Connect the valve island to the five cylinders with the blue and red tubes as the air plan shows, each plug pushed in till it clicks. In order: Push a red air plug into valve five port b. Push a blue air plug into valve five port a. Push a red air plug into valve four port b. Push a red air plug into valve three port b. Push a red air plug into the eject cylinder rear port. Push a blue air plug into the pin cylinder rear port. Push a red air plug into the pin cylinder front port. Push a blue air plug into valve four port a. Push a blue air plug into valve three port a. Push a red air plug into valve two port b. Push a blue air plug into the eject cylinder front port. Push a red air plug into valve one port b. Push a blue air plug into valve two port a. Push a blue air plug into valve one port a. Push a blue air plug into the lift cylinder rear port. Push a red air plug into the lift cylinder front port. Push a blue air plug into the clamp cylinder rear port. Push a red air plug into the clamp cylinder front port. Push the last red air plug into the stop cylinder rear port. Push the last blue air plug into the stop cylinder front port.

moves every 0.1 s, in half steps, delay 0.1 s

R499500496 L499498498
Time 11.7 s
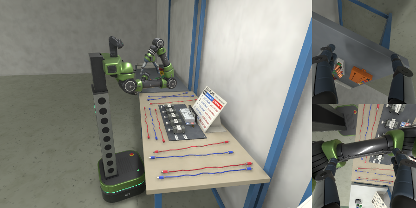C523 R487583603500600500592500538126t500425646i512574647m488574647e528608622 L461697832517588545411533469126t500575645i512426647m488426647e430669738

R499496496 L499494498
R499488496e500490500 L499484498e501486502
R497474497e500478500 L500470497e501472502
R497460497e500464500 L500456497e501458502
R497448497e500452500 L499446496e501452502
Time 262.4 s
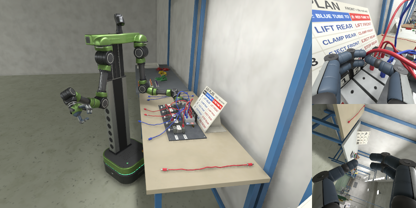C523 R395627500587516454532409528024t500479630i512520630m488520631e381646599 L575662632572510431430509429000t500510629i512496631m488495629e465651712

L498438528525516471500
L499434533528516471500
L506440540531516471500t500496498i500505498m500501500
L511448546532516473500
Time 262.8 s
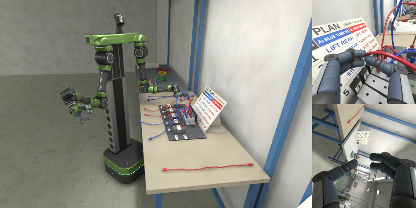C523 R395627500587516454532409528024t500479630i512520630m488520631e381646599 L574651637567509426428532439000t500510629i512496631m488494629e467651712

L517462557533516474500
L522476565534516476500t500495497
L524492571536514477500t500494497i500506497m500501499
L527504574536514477500t500494496i500507496m500502499
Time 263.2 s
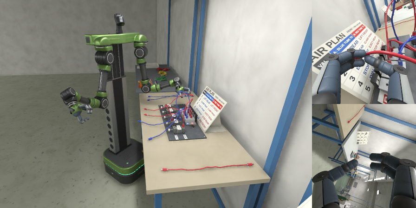C523 R395627500587516454532409528024t500479630i512520630m488520631e381646599 L577645647561514422430555455000t500509629i512496631m488495629e473651711

L527516577536514477500t500493496
L528524579536514477500i500508496m500502499
L528530579536514477500
L528534579537514479500
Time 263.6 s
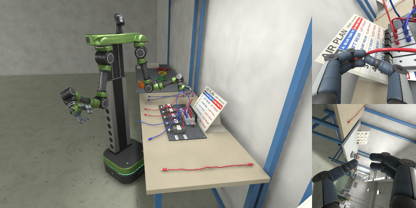C523 R395627500587516454532409528024t500479630i512520630m488520631e381646599 L582649660556523421436573475000t500508629i512496631m488497628e479649712

L525538578537514479500
L523540578537514479500
L521542577536516480500
L521540577537516481500
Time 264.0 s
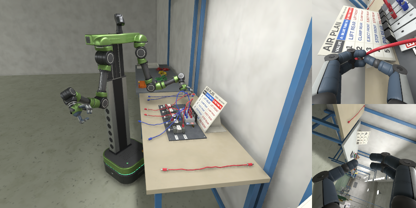C523 R395627500587516454532409528024t500479630i512520630m488520631e381646599 L587656674553533422446584499000t500508629i512496631m488497628e484648714

L517542578538516483500
L514542575539516485500
L509542572541518489500t500493496
L506542569540520492500
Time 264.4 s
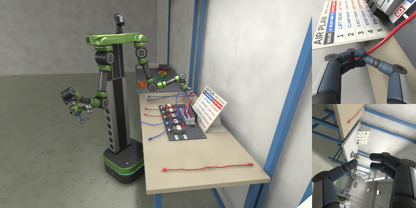C523 R395627500587516454532409528024t500479630i512520630m488520631e381646599 L590664688549545425456587524000t500508629i512496631m488497628e488647716

L502542564540520494500m500501500
L500540558540520497500
L496538551540520500500
L495538544539520503500
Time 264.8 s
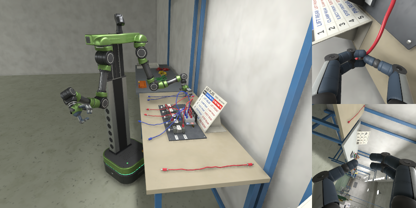C523 R395627500587516454532409528024t500479630i512520630m488520631e381646599 L591672699541561433464579550000t500508629i512496631m488497628e491646717

L493536538539520506500i500508496
L492534533541520507500
L491534529541520507500
L491532523540520510500
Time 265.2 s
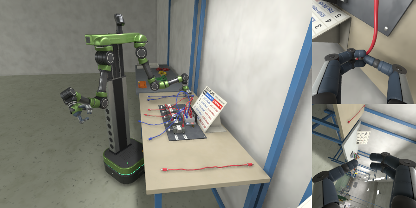C523 R395627500587516454532409528024t500479630i512520630m488520631e381646599 L589679706531578445469563572000t500508629i512496631m488497628e494645717

L490532519540520510500
L489530515540520510500
L489532512539520509500
L491532508539520509500
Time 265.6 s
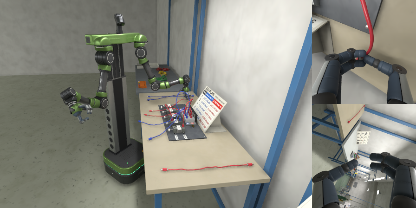C523 R395627500587516454532409528024t500479630i512520630m488520631e381646599 L587686709520591463476541588000t500508629i512496631m488497628e496645714

L492536507539520509500
L494538505540520510500
L494534502535518510500
L496528501528514508500
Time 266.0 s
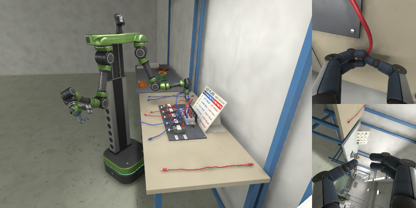C523 R395627500587516454532409528024t500479630i512520630m488520631e381646599 L586692711511598484486517598000t500508629i512496631m488497628e497644711

L497520503520512504500
L500514503515508503500
L498508501t500497497i500505497m500498501
Lt500507500i500492499m500488503
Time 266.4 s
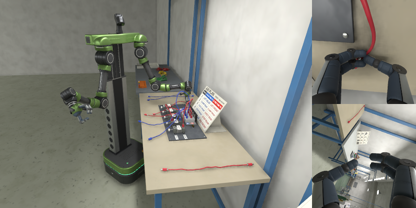C523 R395627500587516454532409528024t500479630i512520630m488520631e381646599 L586696711507600496493504600000t500507629i512496632m488498627e498644708

Lt500514500i500484499m500481503
Lt500519501i500480499m500476503
Lt500516501i500481500m500478503
Li500488500m500481503
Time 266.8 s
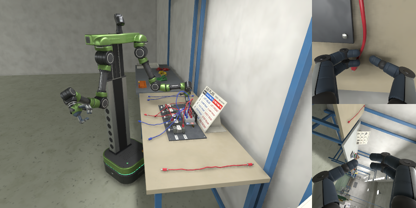C523 R395627500587516454532409528024t500479630i512520630m488520631e381646599 L585696711507600497493503600024t500523629i512480630m488482628e498644708

Li500494500m500486502
Lm500493501
Lm500499501
L500496503m500504500
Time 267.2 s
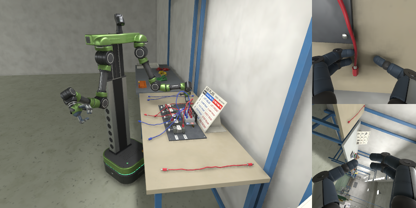C523 R395627500587516454532409528024t500479630i512520630m488520631e381646599 L586697711507600497493504600043t500529629i512472631m488467630e498644708

Lm500505500
Lm500504500
L498492501
L498478501
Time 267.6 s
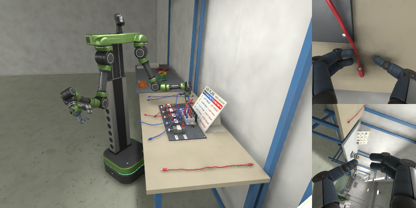C523 R395627500587516454532409528024t500479630i512520630m488520631e381646599 L586696711507600497493504600040t500529629i512472631m488471631e498644708

L498460501
L498446501
L498438501t500495500i500505500m500505500
L498440501
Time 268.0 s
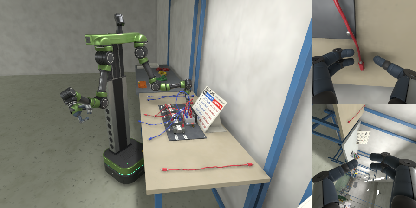C523 R395627500587516454532409528024t500479630i512520630m488520631e381646599 L586689711507600497493504600040t500529629i512472631m488472631e498644708

L498450501t500495500i500505500m500505500
L498470501t500495500i500505500m500505500
Lt500498499i500501499m500501499
L500496503t500499500i500501500m500501500
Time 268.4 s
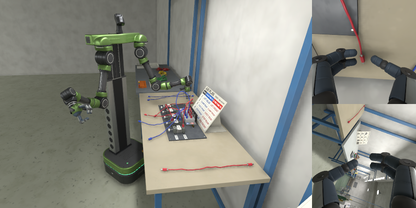C523 R395627500587516454532409528024t500479630i512520630m488520631e381646599 L585681711507600497493504600027t500522629i512478631m488478631e499643708

Lt500499500i500501500m500501500
Lt500496498i500504499m500504499
L500500500500502500500t500500501i500501500m500501500
L500500497t500499500i500501500m500501500 B500500501
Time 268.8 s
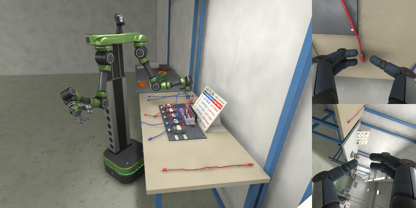C523 R395627500587516454532409528024t500479630i512520630m488520631e381646599 L586681711507600497493504600023t500520628i512480630m488480630e499643708

L500498494t500501501i500500501 B500499503
L501498492500502500500 B501499505
L502498487 B501499506
L504500483500504500500 B501498507
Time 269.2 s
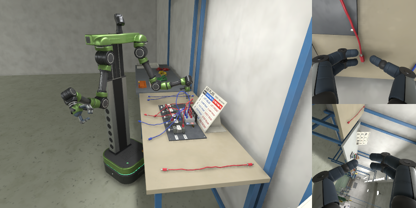C523 R397627499588516455532409528024t500479630i512520630m488520631e381646598 L585681712507600497493503600023t500521629i512480631m488480630e499643708

L504500480500504500500 B502497509
L503498476500506500500 B502497511
L505498472500506500500 B502497513
L506500471500508500500 B502497514
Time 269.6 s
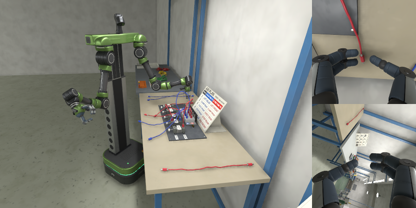C523 R402627498589516457531409529024t500479630i512520630m488520631e384646596 L586681711507600497493503600023t500521629i512480631m488480630e499642708

L507500468500508500500 B502497515
L508500464500508500500 B502496517
L509500461499508498500 B503496518
L510498457499510498500 B503496519
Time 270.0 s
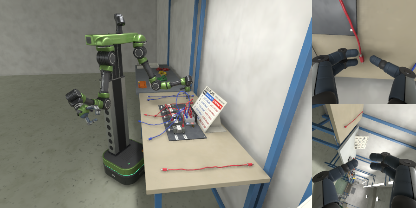C523 R411627496591516462529409531024t500479630i512520630m488520631e387646593 L585681712506600498493503600023t500521629i512480631m488480630e499642708

L511498454500510500500 B503495520
L511498454500510500500 B503495521
L509500452500510500500 B504495522
L509500450499512498500 B504495522
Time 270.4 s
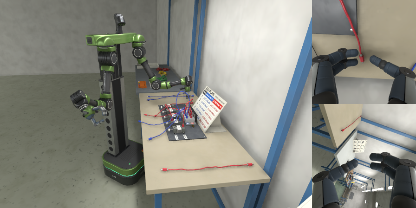C523 R423627493593516468527409532024t500479630i512520630m488520631e393646590 L586681712507600498493503600023t500521629i512480631m488480630e499640708

L511500448500512500500 B503494523
L511498446500512500500 B503494523
L511496446500512500500 B504494524
L511498446497512500500 B504495524
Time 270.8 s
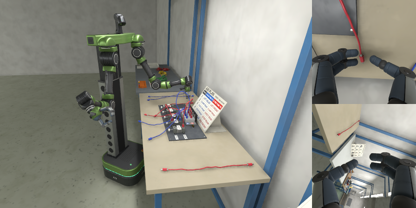C523 R436627492595516474525409534024t500479630i512520630m488520631e399646586 L586681712507600498493503600023t500521629i512480631m488480630e499639708

L513500444497512500500 B504495524
L512500447499512498500 B504494524
L511500446500512500500 B504494524
L511500446500512500500 B503495524
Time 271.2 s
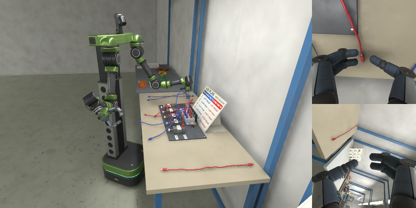C523 R450627491597516481522409536024t500479630i512520630m488520631e406646582 L586681712507600497493503600023t500521629i512480631m488480630e499638708

L511498446500512500500 B503495523
L511498448500510500500 B503494523
L509498450499510498500 B504494523
L509500450499510498500 B504495522
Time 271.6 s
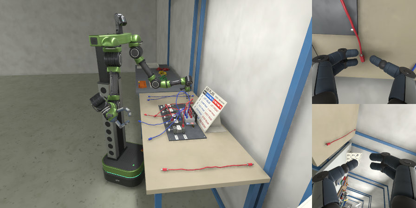C523 R463627492598516488520409538024t500479630i512520630m488520631e413646579 L586681711507600498493503600023t500521629i512480631m488480630e498636707

L509500452500510500500 B503496520
L510498457500510500500 B503496519
L510498460500510500500 B503495519
L509498461497510500500 B503495518
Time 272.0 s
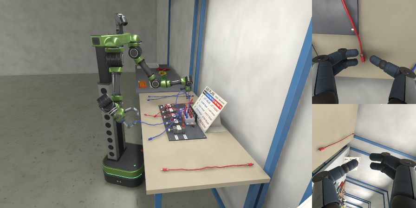C523 R475627493598516494517409539024t500479630i512520630m488520631e419646577 L586681711507600498493503600023t500521629i512480631m488480630e498635707

L507498462497508500500 B502496517
L507498465500508500500 B502497515
L505500469500508500500 B502497514
L505498472 B502497512
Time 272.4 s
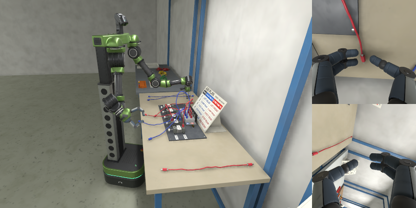C523 R484627494599516499515409540024t500479630i512520630m488520631e425646576 L586681711507600497494503600023t500521629i512480631m488480630e498634707

L503500476500506500500 B502497511
L503498479 B502498509
L501500483500504500500 B501498508
L502498487 B501499506
